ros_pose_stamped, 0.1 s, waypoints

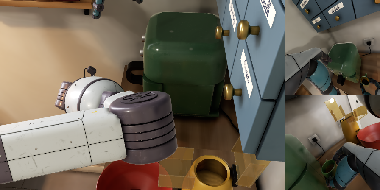R 697 -186 107, 86 3 -51, 1 -100 -3, 49, tips 21 24 153, 29 95 154, 5 91 154. L 689 -82 451, 0 0 -100, -100 0 0, 119, tips 21 13 152, 30 -130 154, 6 -130 154. Camera 217 -758 879, 46 56 -69, 77 -64 -1
right_pose: {position: {x: 0.6975, y: -0.1855, z: 0.1065}, orientation: {x: -0.870, y: 0.004, z: -0.492, w: 0.017}}
right_gripper: {position: 0.0488}
right_thumb: {thumb_x: 0.0209, thumb_y: 0.0236, thumb_z: 0.1531}
right_index: {index_x: 0.0291, index_y: 0.0946, index_z: 0.1545}
right_middle: {middle_x: 0.0051, middle_y: 0.0909, middle_z: 0.1540}
left_pose: {position: {x: 0.6891, y: -0.0816, z: 0.4514}, orientation: {x: 0.707, y: -0.707, z: 0.000, w: 0.001}}
left_gripper: {position: 0.1190}
left_thumb: {thumb_x: 0.0214, thumb_y: 0.0135, thumb_z: 0.1519}
left_index: {index_x: 0.0299, index_y: -0.1296, index_z: 0.1536}
left_middle: {middle_x: 0.0058, middle_y: -0.1301, middle_z: 0.1545}

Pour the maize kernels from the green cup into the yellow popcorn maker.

right_pose: {position: {x: 0.6914, y: -0.2202, z: 0.1795}, orientation: {x: -0.856, y: 0.098, z: -0.507, w: 0.038}}
right_gripper: {position: 0.0338}
right_thumb: {thumb_x: 0.0244, thumb_y: 0.0607, thumb_z: 0.1429}
right_index: {index_x: 0.0290, index_y: 0.0704, index_z: 0.1494}
right_middle: {middle_x: 0.0058, middle_y: 0.0779, middle_z: 0.1503}
left_pose: {position: {x: 0.6888, y: -0.0820, z: 0.4511}, orientation: {x: 0.707, y: -0.707, z: 0.000, w: 0.000}}
